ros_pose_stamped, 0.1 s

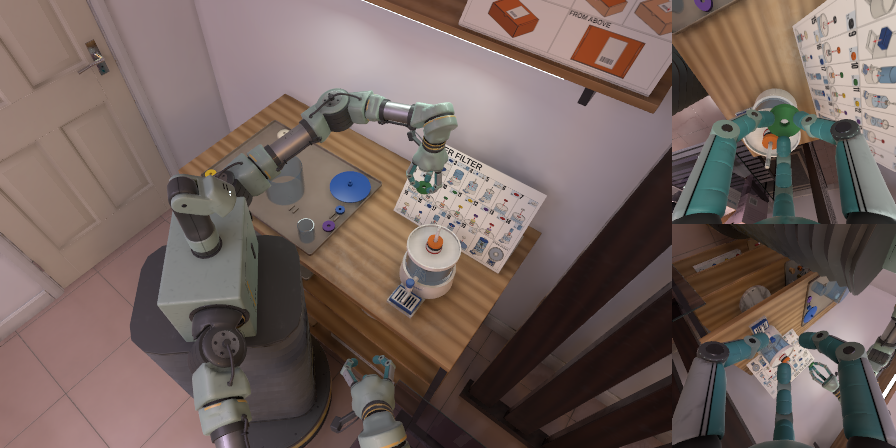R 355 -250 298, -1 77 -64, -1 64 77, 40, tips 0 -28 147, 24 14 147, -24 14 147. L 591 260 313, 0 0 -100, 58 82 0, 28, tips 0 21 147, 18 -11 147, -20 -12 147. Base. Camera 276 -551 1268, 4 59 -81, 100 -9 -2
right_pose: {position: {x: 0.3547, y: -0.2499, z: 0.2983}, orientation: {x: 0.005, y: -0.906, z: -0.422, w: 0.004}}
right_gripper: {position: 0.0402}
right_thumb: {thumb_x: 0.0000, thumb_y: -0.0283, thumb_z: 0.1466}
right_index: {index_x: 0.0244, index_y: 0.0137, index_z: 0.1468}
right_middle: {middle_x: -0.0241, middle_y: 0.0141, middle_z: 0.1468}
left_pose: {position: {x: 0.5915, y: 0.2605, z: 0.3127}, orientation: {x: 0.303, y: 0.953, z: 0.001, w: 0.000}}
left_gripper: {position: 0.0278}
left_thumb: {thumb_x: 0.0000, thumb_y: 0.0210, thumb_z: 0.1470}
left_index: {index_x: 0.0184, index_y: -0.0106, index_z: 0.1474}
left_middle: {middle_x: -0.0201, middle_y: -0.0121, middle_z: 0.1474}
base: {forward: 0.0000, left: 0.0000, turn_left: 0.000}

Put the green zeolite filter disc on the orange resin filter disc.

right_pose: {position: {x: 0.3542, y: -0.2448, z: 0.2996}, orientation: {x: 0.005, y: -0.907, z: -0.420, w: 0.004}}
right_thumb: {thumb_x: 0.0000, thumb_y: -0.0290, thumb_z: 0.1474}
right_index: {index_x: 0.0244, index_y: 0.0136, index_z: 0.1468}
right_middle: {middle_x: -0.0247, middle_y: 0.0137, middle_z: 0.1469}
left_pose: {position: {x: 0.5907, y: 0.2657, z: 0.3118}, orientation: {x: 0.303, y: 0.953, z: -0.001, w: 0.001}}
left_gripper: {position: 0.0130}
left_thumb: {thumb_x: 0.0000, thumb_y: 0.0083, thumb_z: 0.1413}
left_index: {index_x: 0.0034, index_y: -0.0024, index_z: 0.1395}
left_middle: {middle_x: -0.0042, middle_y: -0.0019, middle_z: 0.1394}
base: {forward: 0.0018, left: -0.0137, turn_left: 0.000}
